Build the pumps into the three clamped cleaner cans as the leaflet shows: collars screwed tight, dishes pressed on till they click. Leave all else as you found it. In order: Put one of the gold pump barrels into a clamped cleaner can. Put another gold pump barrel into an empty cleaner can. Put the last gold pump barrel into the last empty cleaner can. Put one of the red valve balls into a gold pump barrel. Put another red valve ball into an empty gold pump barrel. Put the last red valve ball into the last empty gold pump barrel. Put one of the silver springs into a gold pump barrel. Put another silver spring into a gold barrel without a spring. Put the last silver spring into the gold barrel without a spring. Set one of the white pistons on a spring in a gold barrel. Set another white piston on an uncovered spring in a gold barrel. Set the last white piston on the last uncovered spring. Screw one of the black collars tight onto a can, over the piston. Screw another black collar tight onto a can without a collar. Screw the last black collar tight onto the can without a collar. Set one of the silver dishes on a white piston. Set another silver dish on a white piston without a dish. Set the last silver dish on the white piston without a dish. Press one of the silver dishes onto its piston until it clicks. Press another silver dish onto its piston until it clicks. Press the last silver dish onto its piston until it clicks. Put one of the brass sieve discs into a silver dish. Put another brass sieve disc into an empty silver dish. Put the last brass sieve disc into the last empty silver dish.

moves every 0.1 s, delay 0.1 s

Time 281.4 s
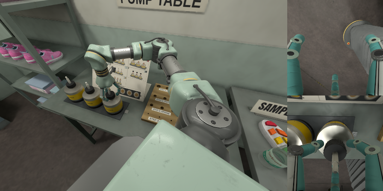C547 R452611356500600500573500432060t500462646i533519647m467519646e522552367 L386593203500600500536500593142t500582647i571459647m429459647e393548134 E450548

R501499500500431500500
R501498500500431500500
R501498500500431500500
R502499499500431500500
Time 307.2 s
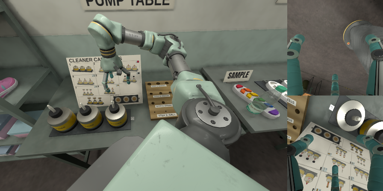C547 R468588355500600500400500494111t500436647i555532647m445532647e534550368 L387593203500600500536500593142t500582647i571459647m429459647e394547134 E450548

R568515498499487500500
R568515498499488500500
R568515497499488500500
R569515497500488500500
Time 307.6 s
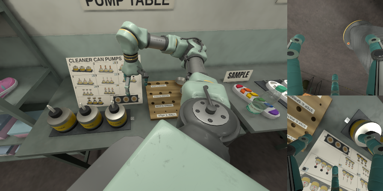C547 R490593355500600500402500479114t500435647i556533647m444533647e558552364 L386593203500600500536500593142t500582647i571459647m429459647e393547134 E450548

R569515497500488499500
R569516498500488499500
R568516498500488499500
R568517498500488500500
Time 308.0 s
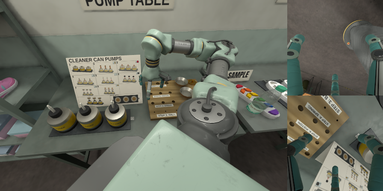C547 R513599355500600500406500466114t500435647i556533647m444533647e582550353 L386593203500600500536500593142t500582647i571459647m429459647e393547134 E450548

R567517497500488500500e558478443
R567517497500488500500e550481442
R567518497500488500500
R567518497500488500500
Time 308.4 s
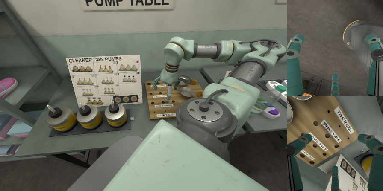C547 R535605354500600500412500453114t500435647i556533647m444533647e602542335 L386593203500600500536500593142t500582647i571459647m429459647e393547134 E450548

R567520497500488500500
R567521497500488500500
R566522498500488500500e520490452
R564525498501488500500e515496459
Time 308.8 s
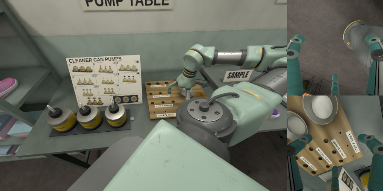C547 R557612354500600500419499441114t500435647i556533647m444533647e614537315 L386593203500600500536500593142t500582647i571459647m429459647e392547135 E450548

R559527498501488499500e512499466
R546527498501490499500
R531524498500492499500
R516515499
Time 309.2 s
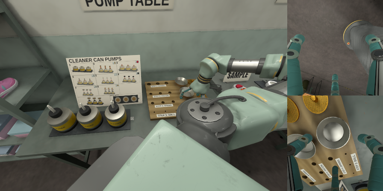C547 R576621353500600500428500431114t500435647i556533647m444533647e618536303 L386593203500600500536500593142t500582647i571459647m429459647e392547135 E450548

R507507499
hold
hold
hold
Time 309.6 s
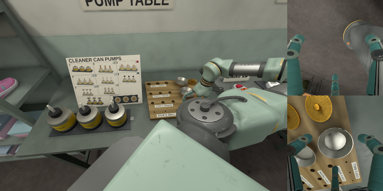C547 R580625353500600500431500428114t500435647i556533647m444533647e619536302 L386593203500600500536500593142t500582647i571459647m429459647e392547135 E450548

hold
hold
R499499499
hold
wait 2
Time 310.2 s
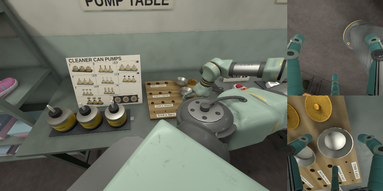C547 R580625353500600500431500428114t500435647i556533647m444533647e618536303 L386593203500600500536500593142t500582647i571459647m429459647e392547135 E450548

hold
R501519498t500507500i496497500m504497500
R502536498501500501500
R502537498m504497500
R502524499t500502500i496498500m504498500
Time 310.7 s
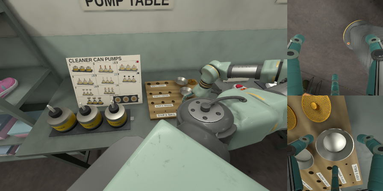C547 R580630353500600500431500428107t500440647i554531647m446531647e618539304 L386593203500600500536500593142t500582647i571459647m429459647e392547135 E450548

R501510500i496498500m504498500
R501503499500500500500i496498500m505498500
Rt500502500i496498500m504498500
Rt500503500i496498500m504497500
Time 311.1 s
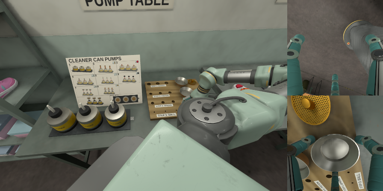C547 R580636353500600500431500428099t500441647i550529647m451529647e618541305 L386593203500600500536500593142t500582647i571459647m429459647e392547135 E450548

Rt500504500i496498500m504497500
Rt500504500i496497500m504497500
Ri496497500m505498500
Rt500503500i496497500m505498500
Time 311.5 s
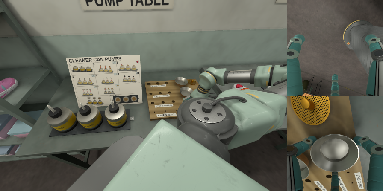C547 R580636353500600500431500428090t500445647i545526647m455526647e618541305 L386593203500600500536500593142t500582647i571459647m429459647e392547135 E450548

Rt500504500i495498500m505498500
Rt500504500i495498500m504497500
Rt500505500i495498500m504497500
Rt500505500i496497500m504497500
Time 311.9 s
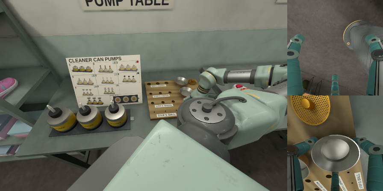C547 R580636353500600500431500428080t500449646i540523647m460523647e618541305 L386593203500600500536500593142t500582647i571459647m429459647e392547135 E450548

Rt500499500i500499500m501500500
Rt500504500i495497499m506497499
Rt500508499i489494498m511493498
R500497499t500513499i485492497m515491497
R500491499i485492497
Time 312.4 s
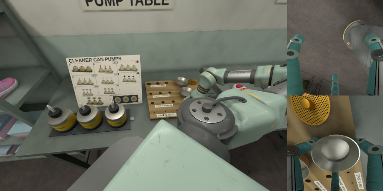C547 R580636353500600500431500428075t500452646i538522646m462522646e618541305 L386593203500600500536500593142t500582647i571459647m429459647e392547135 E450548

R500483499e502495493
R501477499t500507499m515493497
R501477499t500506499i486493497
R501483499
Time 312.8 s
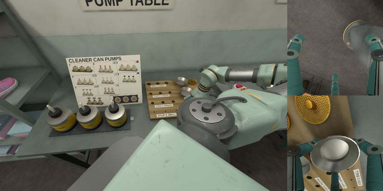C547 R580632353499600500431500428070t500456646i537521646m463521646e619540304 L386593203500600500536500593142t500582647i571459647m429459647e392547135 E450548

hold
hold
hold
Ri485495497m515494497
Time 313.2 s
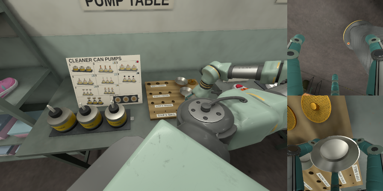C547 R580628353500600500431500428070t500456646i537521646m463521646e619538303 L386593203500600500536500593142t500582647i571459647m429459647e392547135 E450548

hold
R499492499
R496481499
R487468498m515495497
R474458495
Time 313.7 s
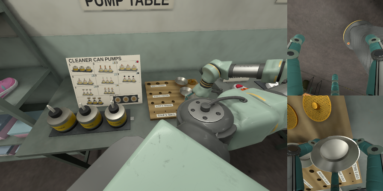C547 R579625353500600500431500428069t500456646i536521646m463521646e619537302 L386593203500600500536500593142t500582647i571459647m429459647e392547135 E450548

R460454493e495487509
R449456492e492493520
R442462491e489501531
R438467491
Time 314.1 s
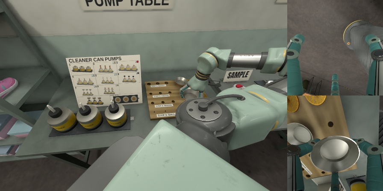C547 R566611351500600501431500428069t500456646i536521646m463521646e617533305 L386593203500600500536500593142t500582647i571459647m429459647e392547135 E450548

R436472490i485496497m515496497
R435475490
R434477490
R433479490
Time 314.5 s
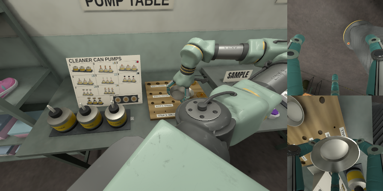C547 R545602348500600501431500428069t500456646i536522646m464521646e611535320 L386593203500600500536500593142t500582647i571459647m429459647e392547135 E450548

R432481490
R432482489
R432483489
R431484489
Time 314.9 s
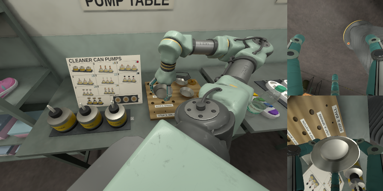C547 R522596345500600500431500428069t500456646i536522646m464521646e595543343 L386593203500600500536500593142t500582647i571459647m429459647e392547135 E450548

R431485489
R431486489e405522543
R431486489
R431486489
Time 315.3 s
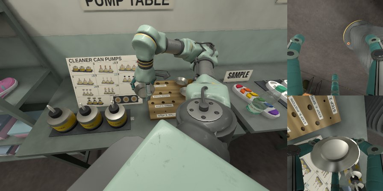C547 R499591342500600500431500428069t500456646i536522646m464521646e566555361 L386593203500600500536500593142t500582647i571459647m429459647e393547134 E450548

R431487489e415492515
R431488489e422486509
R431488489e425482503
R431489489e428484497
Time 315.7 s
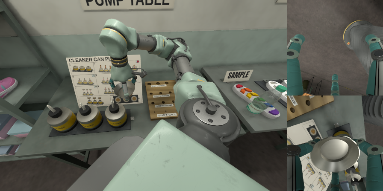C547 R476587339500600500431500428069t500456646i536522646m464521646e538553368 L386593203500600500536500593142t500582647i571459647m429459647e393547134 E450548

R431489490t500504500i485496498m515497497
R432490490
R432491490
R431491490i484496497m516496497
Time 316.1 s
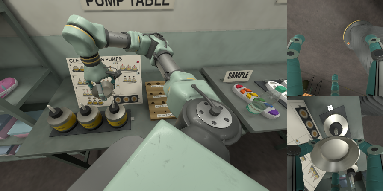C547 R453584335500600500431500428070t500456646i536522646m464522646e515548366 L386593203500600500536500593142t500582647i571459647m429459647e393547134 E450548

R431492490e439482477
R431492490m515496497
R432493490
R432494490
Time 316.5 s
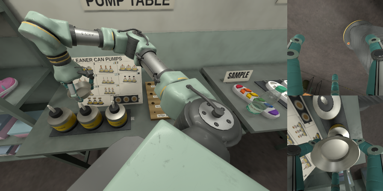C547 R429582332500600500431500428070t500456646i536522646m464522646e494543359 L387593203500600500536500593142t500582647i571459647m429459647e394547134 E450548

R432497491
R431499491
R434503491
R438507491
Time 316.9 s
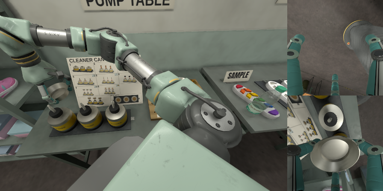C547 R406582329501600500431500428070t500456646i536523646m464522646e475539347 L387593203500600500536500593142t500582647i571459647m429459647e394547134 E450548

R447513493500500501500
R462518495
R478519497
R491513499
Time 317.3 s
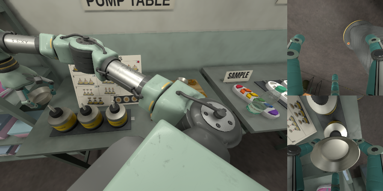C547 R389586327501600500431500428070t500456646i536523646m464522646e460538330 L387593203500600500536500593142t500582647i571459647m429459647e394547134 E450548

hold
hold
hold
hold
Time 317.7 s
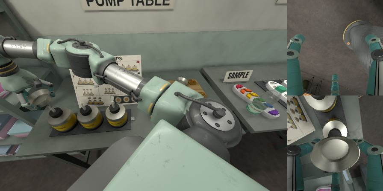C547 R387589326500600500431500428070t500456646i536523646m464522646e457540327 L387593203500600500536500593142t500582647i571459647m429459647e394547134 E450548

hold
hold
R503499500
R504499501
Rm516497497
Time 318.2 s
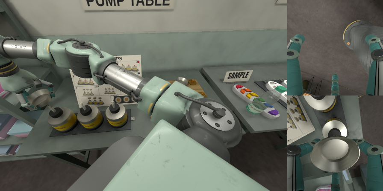C547 R387589326500600500431500428070t500456646i536523646m464522646e457540327 L387593203500600500536500593142t500582647i571459647m429459647e394547134 E450548

Rt500503499
Ri485496497
hold
Rt500503500i484496497m516496497
hold
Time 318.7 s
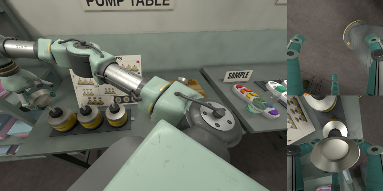C547 R387589327500600500431500428069t500456646i536522646m464523646e458541328 L387593203500600500536500593142t500582647i571459647m429459647e394547134 E450548

R504502500497500503500
R505506501493500507500
R505506502492500508500
R504503502
hold
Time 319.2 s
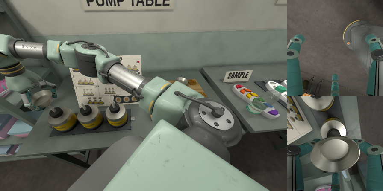C547 R388591327495600495431492428069t500456646i536523646m464522646e461544333 L387593203500600500536500593142t500582647i571459647m429459647e394547135 E450548

hold
hold
hold
R502500499
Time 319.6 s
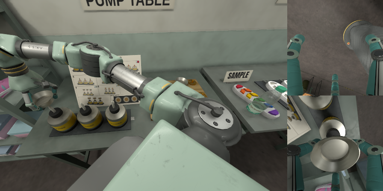C547 R388591327493599492431489428069t500456646i536523646m464523646e462545334 L387593203500600500536500593142t500582647i571459647m429459647e394547134 E450548

hold
R503502500
R503503500
R502505500
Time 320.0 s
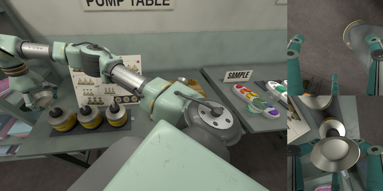C547 R388591326493599492431489428069t500456646i536523646m464522646e462545334 L387593203500600500536500593142t500582647i571459647m429459647e394547134 E450548

R502506499
R502507500
R502507500
R502505500
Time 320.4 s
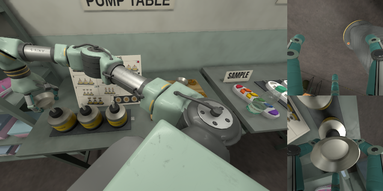C547 R388594326493599492431489428069t500456646i536523646m464523646e462547334 L387593203500600500536500593142t500582647i571459647m429459647e394547134 E450548

hold
hold
hold
R503499500t500503500i488497498m512497498
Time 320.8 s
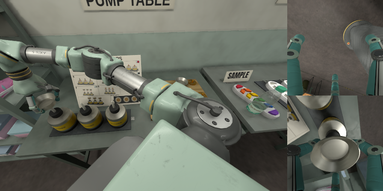C547 R388595326493599493431489428069t500456646i536523646m464523646e462548334 L387593203500600500536500593142t500582647i571459647m429459647e394547134 E450548

Rt500501500i496499500m504499500
Rt500499500i501500500m499500500
Rt500498500i502501500m498501500
Rt500496500i502501500m498502500
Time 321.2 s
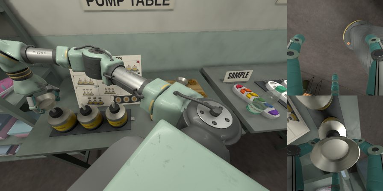C547 R388596326493599493431489428072t500455646i537523646m463523646e462548335 L387593203500600500536500593142t500582647i571459647m429459647e394547134 E450548

Rt500496500i503502500m497502500
Rt500487500i512506500m488506500
Rt500481500i518509500m482509500
Rt500485500
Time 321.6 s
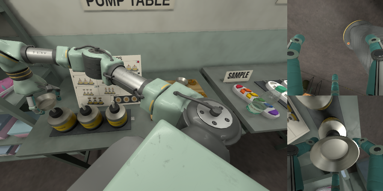C547 R388596326493599492431489428088t500447646i544527646m456527646e462548335 L387593203500600500536500593142t500582647i571459647m429459647e394547134 E450548

Rt500492500
hold
Ri501500500m499500500
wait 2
R502497499
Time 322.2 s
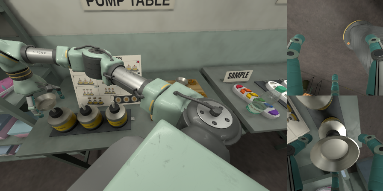C547 R388595327493599493431489428114t500435646i557533646m444533646e462548335 L387593203500600500536500593142t500582647i571459647m429459647e394547134 E450548

R502489500
R502479500
R503470500
R507466501
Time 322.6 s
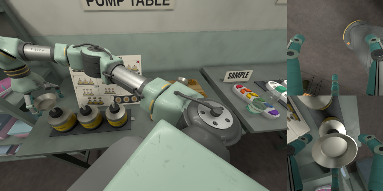C547 R388592327493599493431489428114t500435646i557533646m444533646e462547334 L387593203500600500536500593142t500582647i571459647m429459647e394547134 E450548

R520469505
R536474510
R552484515501500500500
R563492518e549507545
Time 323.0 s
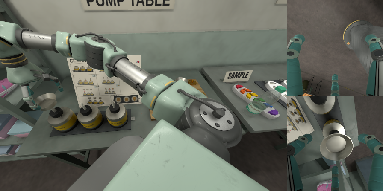C547 R394582329492599493431490428114t500435646i557533646m444533646e466541339 L387593203500600500536500593142t500582647i571459647m429459647e394547135 E450548

R569500520501500499500e554512544
R571504520e555514540
R570507519500500498500
R570509519500500498500
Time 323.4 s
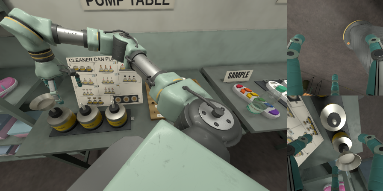C547 R416582335492600494431491428114t500435646i557533646m444533646e483543353 L387593203500600500536500593142t500582647i571459647m429459647e394547134 E450548

R570511519
R570512520
R570513519500500499500
R569513519501500498500
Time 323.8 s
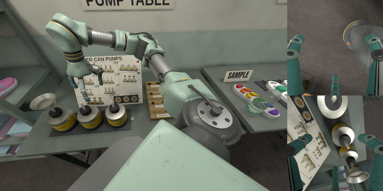C547 R438586341493600495431492428114t500435646i557533646m444533646e504547363 L387593203500600500536500593142t500582647i571459647m429459647e394547134 E450548

R569514519
R568514520
R568515519
R568515519500500499500
